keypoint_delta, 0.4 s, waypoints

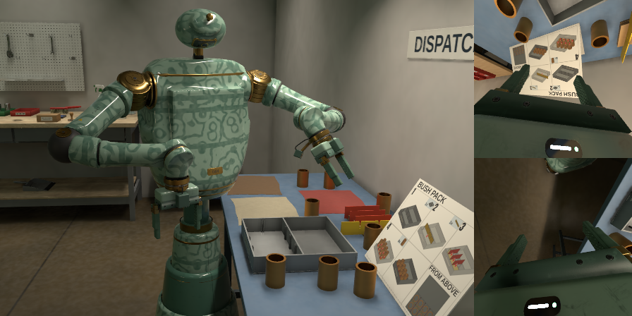R -158 478 1088, 0 100 0, 84 0 54, 110. L 326 361 1211, 50 79 -35, 57 0 82, 88. Base. Camera 634, 0 24 97, 100 -1 0

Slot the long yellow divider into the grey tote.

R500500500 L502501503503500501494500496 B500500500
